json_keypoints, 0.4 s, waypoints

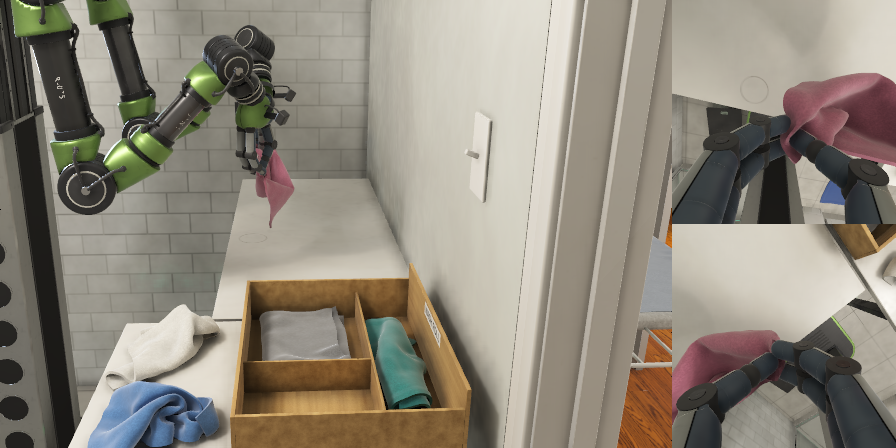R 431 -111 253, 2 3 -100, -59 -81 -4, 0, tips 0 -14 143, 12 -2 144, -12 0 145. L 431 107 252, 1 -4 -100, 17 -98 4, 0, tips 0 13 143, 12 -2 146, -12 -2 146. Base. Camera 494 -1484 602, 7 94 -32, 100 -7 1
{"right": {"points": [428.6, -115.0, 372.7, 437.0, -103.3, 253.2, 425.2, -119.4, 252.5], "thumb": [0.0, -13.6, 142.8], "index": [11.5, -1.8, 144.2], "middle": [-11.5, -0.2, 145.2]}, "left": {"points": [429.7, 112.4, 372.2, 432.2, 97.5, 252.7, 428.8, 117.2, 251.8], "thumb": [0.0, 12.6, 143.1], "index": [11.5, -2.2, 146.1], "middle": [-11.5, -1.7, 146.2]}, "base": [0.0, 0.0, 0.000]}

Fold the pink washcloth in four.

{"right": {"points": [429.4, -116.5, 372.2, 437.0, -105.3, 252.5, 425.3, -121.5, 252.0], "thumb": [0.0, 11.7, 128.7], "index": [11.5, -20.7, 132.9], "middle": [-11.5, -20.9, 132.4]}, "left": {"points": [429.7, 114.5, 372.7, 433.0, 100.3, 253.2, 429.5, 119.9, 252.4], "thumb": [0.0, -14.3, 127.7], "index": [11.5, 21.2, 131.4], "middle": [-11.5, 21.8, 131.5]}}
